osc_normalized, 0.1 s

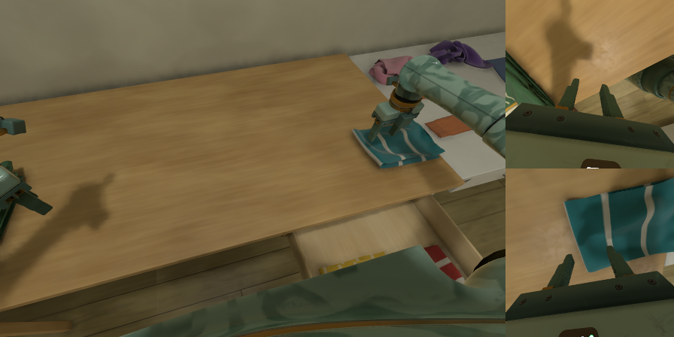R 476 -533 883, 0 -7 -100, -1 -100 7, 61. L 419 351 992, 0 1 -100, -71 -71 0, 39. Base. Head -15 56. Camera 123 -18 1395, 54 -14 -83, -26 -97 0

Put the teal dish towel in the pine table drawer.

[0.001, 0.000, -0.023, -0.007, 0.002, 0.000, -0.11, 0.000, 0.000, 0.000, 0.000, 0.000, 0.000, 0.29, 0.000, 0.000, 0.000, 0.000, 0.000]
